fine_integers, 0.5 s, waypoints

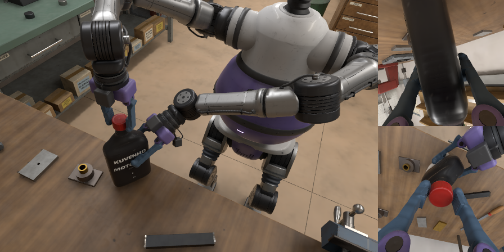R 554 -275 257, 0 0 -100, -11 99 0, 38. L 544 -265 123, 76 -45 -47, 51 86 0, 55. Camera 877 39 713, -63 -26 -73, -44 89 6
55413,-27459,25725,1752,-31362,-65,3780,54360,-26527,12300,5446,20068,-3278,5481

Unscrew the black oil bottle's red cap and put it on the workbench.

53360,-36669,27272,-41,-31430,-70,36,55926,-25922,12559,5394,20044,-3303,4541
